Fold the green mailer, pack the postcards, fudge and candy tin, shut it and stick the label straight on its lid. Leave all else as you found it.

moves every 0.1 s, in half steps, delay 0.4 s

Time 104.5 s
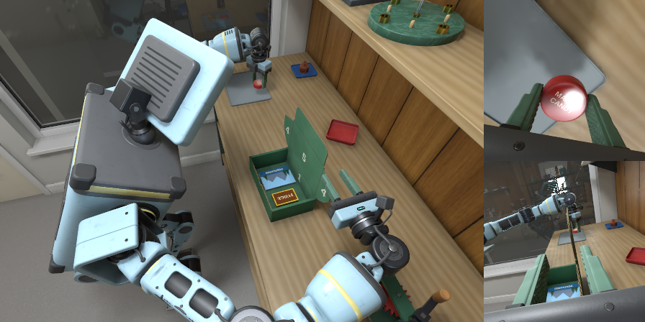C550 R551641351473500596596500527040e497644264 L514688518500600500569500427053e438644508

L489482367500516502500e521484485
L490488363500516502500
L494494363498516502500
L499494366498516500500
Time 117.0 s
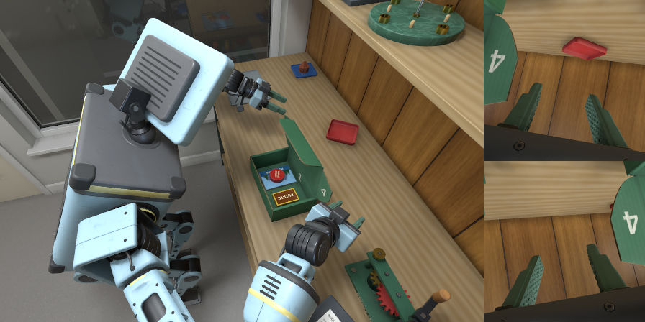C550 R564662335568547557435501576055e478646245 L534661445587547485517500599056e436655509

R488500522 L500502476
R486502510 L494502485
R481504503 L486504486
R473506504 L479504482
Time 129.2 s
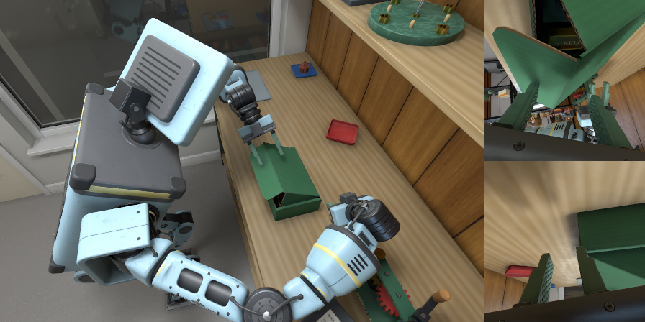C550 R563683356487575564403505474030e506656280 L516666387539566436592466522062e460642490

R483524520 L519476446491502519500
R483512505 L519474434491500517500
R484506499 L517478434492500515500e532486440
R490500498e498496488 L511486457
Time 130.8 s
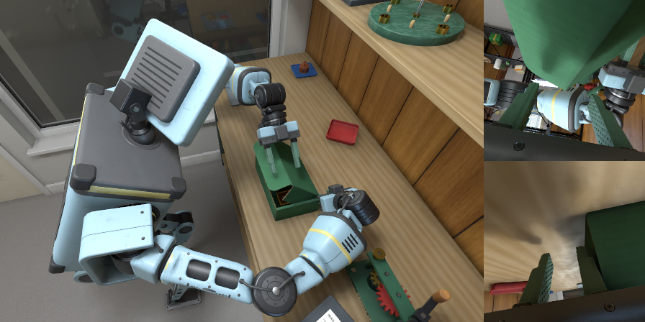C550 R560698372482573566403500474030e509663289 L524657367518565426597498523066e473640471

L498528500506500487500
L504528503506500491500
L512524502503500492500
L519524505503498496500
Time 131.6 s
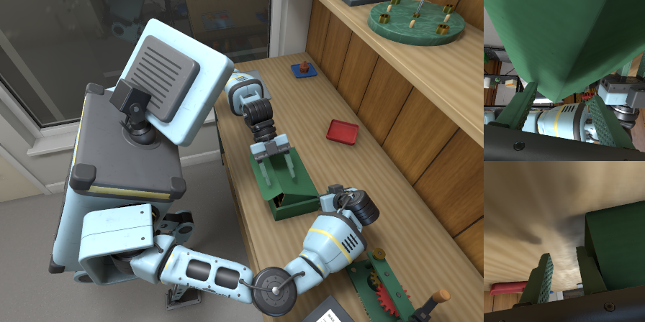C550 R560698372482573566403500474030e509663289 L522669367529567432596481522066e472641473

R496502501
hold
L508502503504498499540
L506502501521496505540
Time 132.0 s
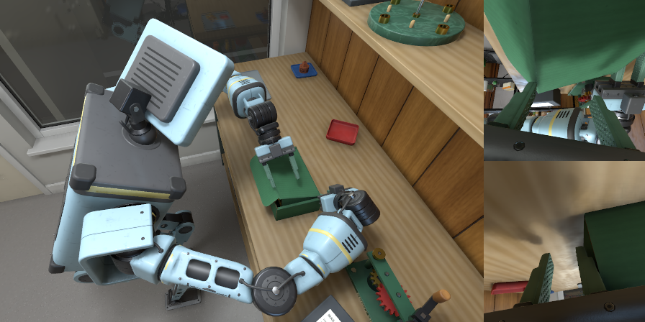C550 R560698372483573566403500475029e509663289 L526672367530568432595480522067e472643472

L505504497541494511540
L498502489548494516528
L495500493550494516500
L486496496548494514500
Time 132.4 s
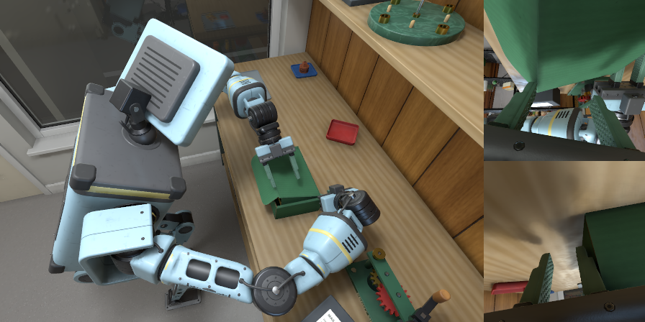C550 R560698372483573566403500475030e509663289 L526672368530568433596480522068e472643472

L476492496547494512500
L466488495545492509500
L464486494541492509500
L478490497526496504500
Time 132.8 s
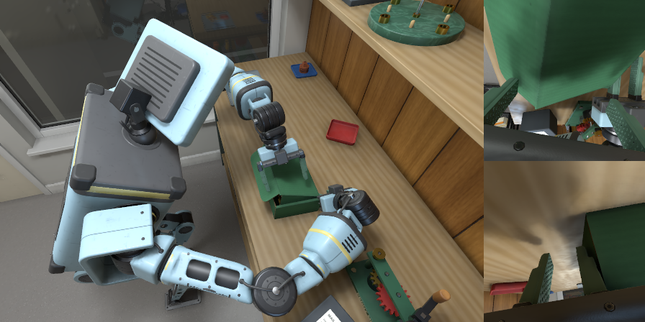C550 R560698372482573566403500474030e509663289 L526672367523588460597483520110e476631457

L492496499
hold
hold
L509504506497502518500
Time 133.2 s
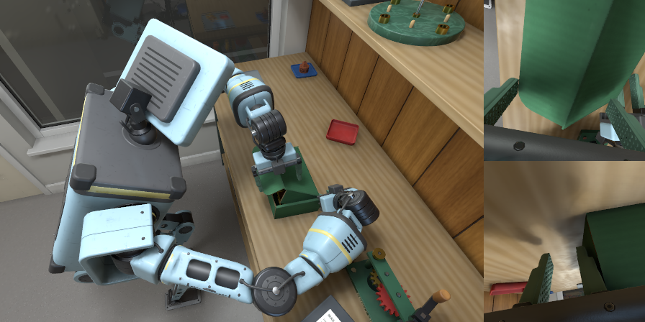C550 R560698372482573566403500474030e509663289 L520670366518598492597484519110e476620439

L517510511495506530500
L521516509495504519500
R500500500 L517518505499502504500
L516518503501500492500
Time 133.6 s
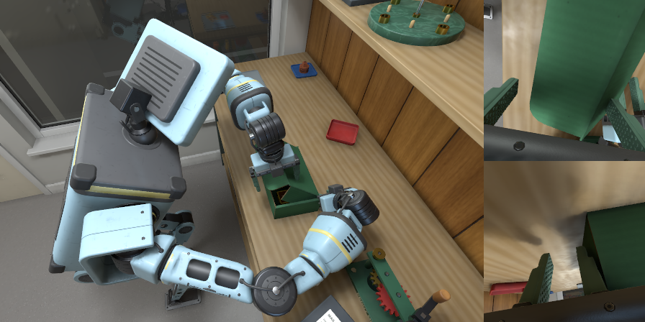C550 R560698372482573566403500474030e509663289 L519670366517598496597484519110e475619437

L518522503502500490500
L519524505501500492500
L519524505501500496500e502504498
L519524505
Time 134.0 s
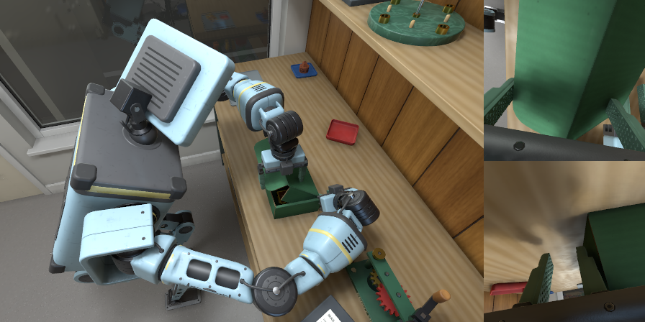C550 R560698372482573566403500474030e509663289 L523672368504600494599497517110e477624435

L520524503
hold
L504510501
hold
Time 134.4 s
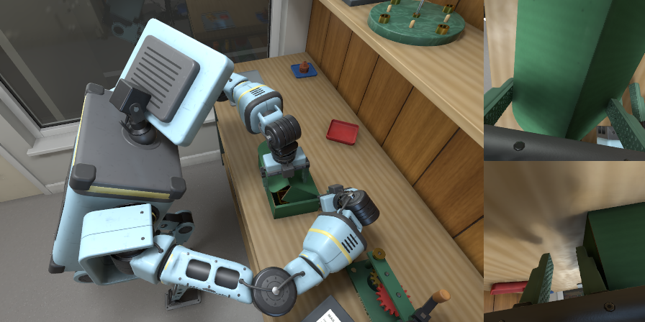C550 R560698372483573566403500474030e509663289 L526675368511599495598490516110e477625436

hold
L500502500500498502490
L500502500500498502490
L498504500500500502490
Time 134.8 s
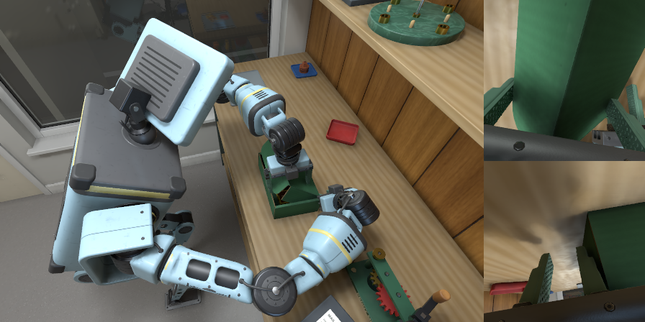C550 R560698372482573566403500474030e509663289 L529678369511599495598490516110e478626435

L498506500500500502490
L496504499499500504490
L496504499499500504490
hold
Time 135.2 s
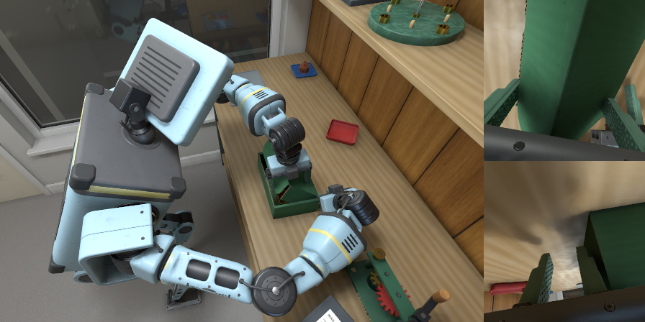C550 R560698372482573566403500474030e509663289 L529678369512599495598489517101e478626435

L498502498498500502497
hold
hold
L498502498500500502500
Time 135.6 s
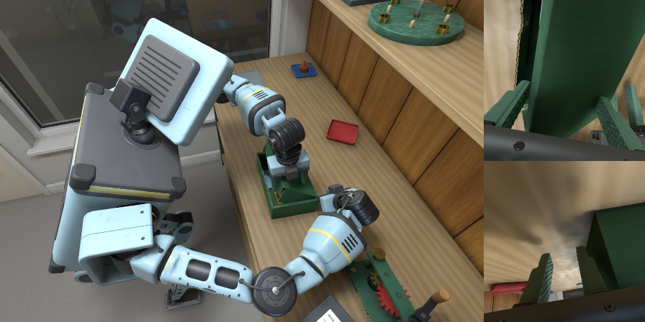C550 R560698372482573566403500474030e509663289 L529678369512599495598489516083e478626435

hold
hold
L500500500500500500500
hold
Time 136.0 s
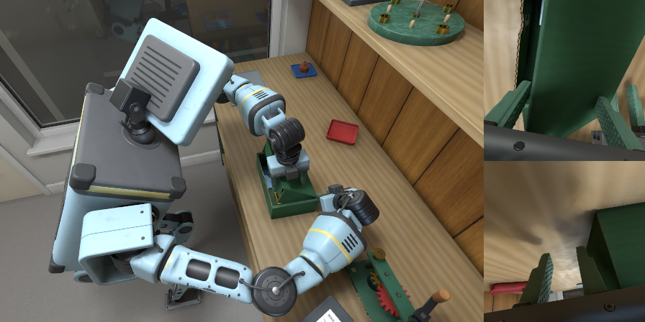C550 R560698372482573566403500474030e509663289 L529678369511599495598490517081e478626435

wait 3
L498506500501500492500
L496512499503500484500
L494514499503500482500
L492514497503500484500
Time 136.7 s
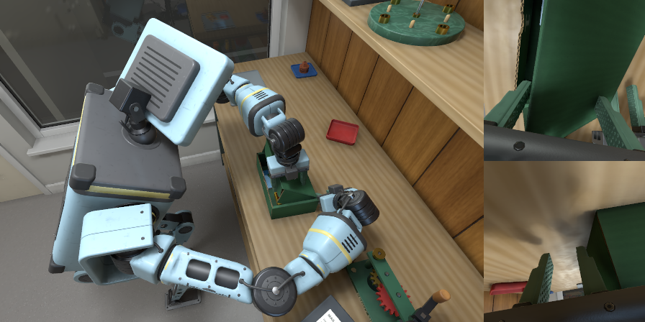C550 R560698372482573566403500474030e509663289 L529678369511599495598490516080e478626435

L486512496498500500500
R501496496 L482510497496500514500
R510472477 L486508498497500516500
R515444456500500498500
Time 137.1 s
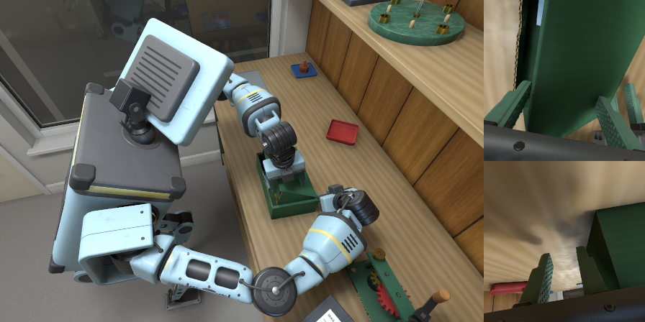C550 R560698372482573566403500474030e509663289 L528680369521598497597480516081e477625437

R510436439499500494500
R497446433498500489500
R480458422496502485500
R468466412497502479500
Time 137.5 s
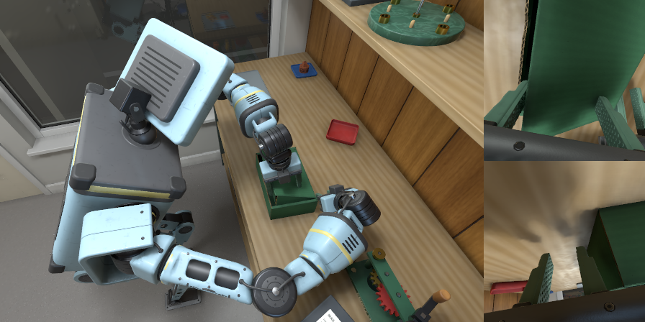C550 R560696370482573566403500474030e508661288 L525681368518598496597483516081e478625438

R456472406496502475500
R449478403494500475500
R449478403494500473500
R449480401494502473500
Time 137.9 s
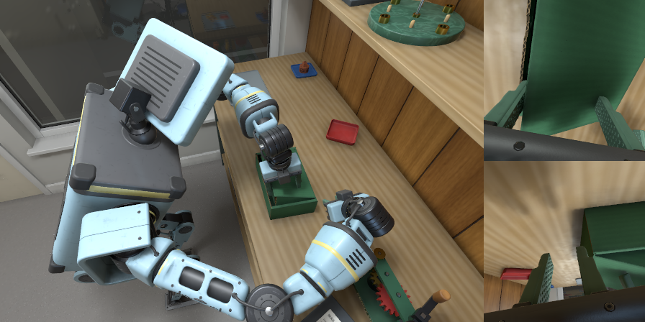C550 R560684356488575565403507475030e504656277 L525682368517598496597484516081e478626438

R449480401495502471500
R451482401495500471500
R453484399495500471500
R456486398495502469500
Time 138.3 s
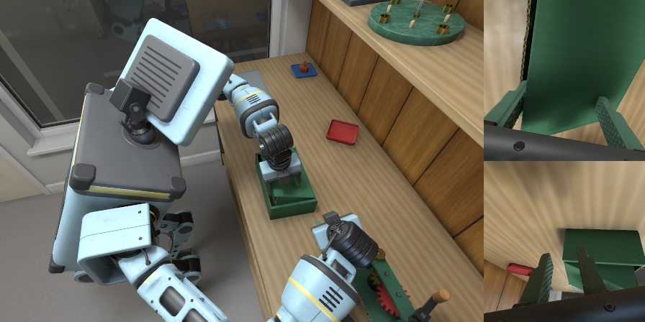C550 R550679335505579562406525475030e489654254 L525682368517598496597484516081e478626438

R456488398493502467500
R456490396493502467500e366478464
R458490394493502467500e364488476
R460492394494502465500
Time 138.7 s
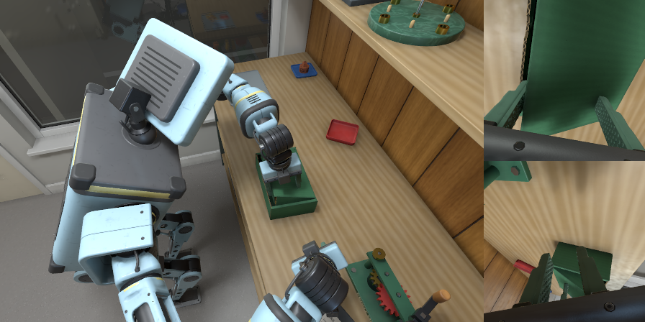C550 R539675313523578558414544475030e466651237 L525682368517598496597484516081e478626438

R461494392492502462500
R462496393492504462500
R462496393492504460500
R465498399492502462500e412546520
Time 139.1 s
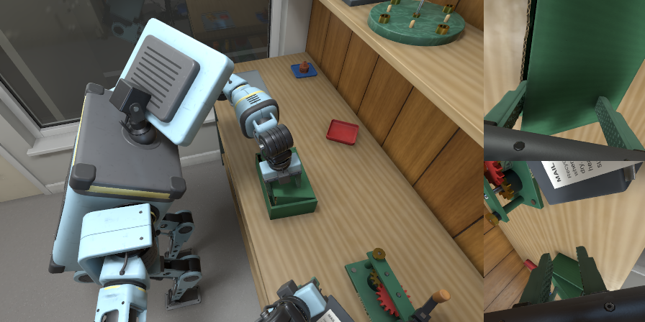C550 R530672291543572554427564474030e437647229 L525682368517598496597484516081e478626438

R478500436496500477500
hold
R502500500498500500500
hold
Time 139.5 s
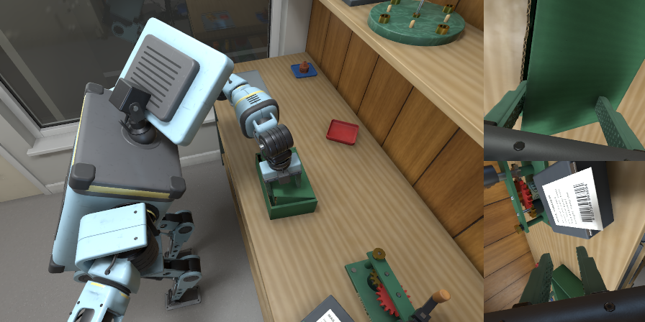C550 R521671268564559549448580471030e410648231 L525682368517598496597484516081e478625438

R500500500
R500504500502500498500 L498502500
R507520497508500491500 L484498497498500512500
R511538494511500483500 L469494493497502522500
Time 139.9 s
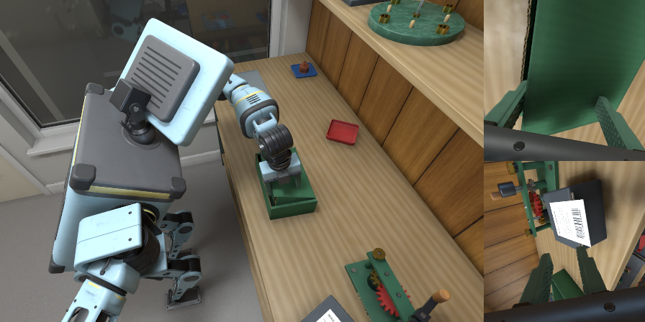C550 R518671260570553548456585470030e404653233 L525682368517598496597484516081e478626438

R511546492513500480500 L461500492497502522500
R511546492516500478500 L461506492497500518500
R511542492513500480500 L462512494496500514500
R513538496511500482500 L466516495496500512500
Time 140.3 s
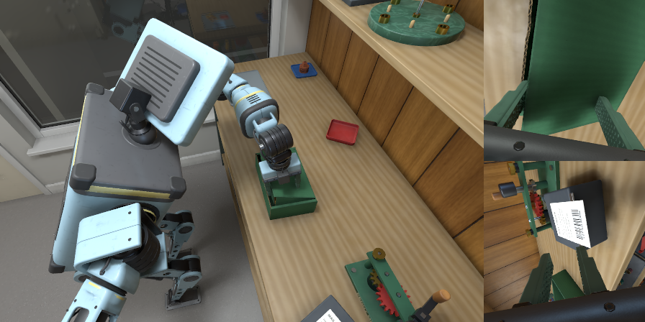C550 R519672259571550549459587472030e403655233 L524681368515599496598486516081e478626438

R516526503508500489500 L474522496
R521514509505500495500 L483524495
R522506516 L488516498
R522502516 L496504499
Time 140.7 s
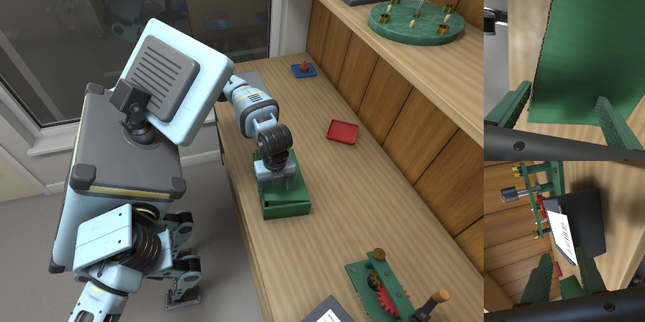C550 R521682258578533554473594481030e402668235 L516682366503600493599498516080e478627439

R513500510 L498488500
L498474500
L500464500500500502500
L502466500
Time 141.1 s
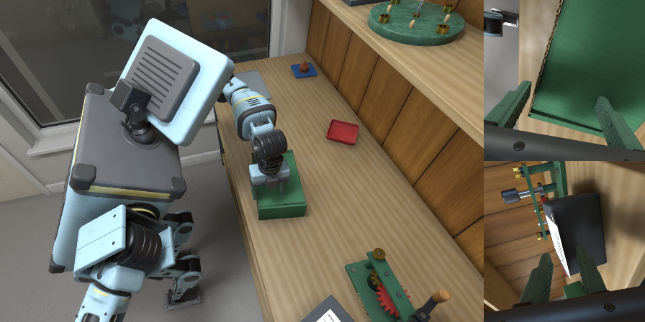C550 R525686259579526555479597485030e405673235 L512685366501600492599501516080e479629440

L502480500
R502500500
hold
L500500500
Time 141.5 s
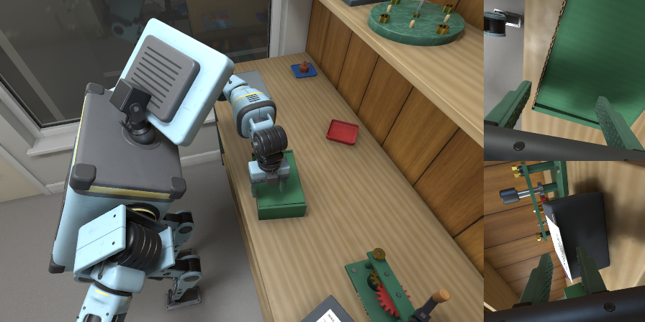C550 R527686261579526555478596485030e407672235 L512681366500600492599502516080e478627439

R500500500500500500469 L499498506498504500460
L504494539490526496460
L508492578481550495460
L509490597475560494460e483530621
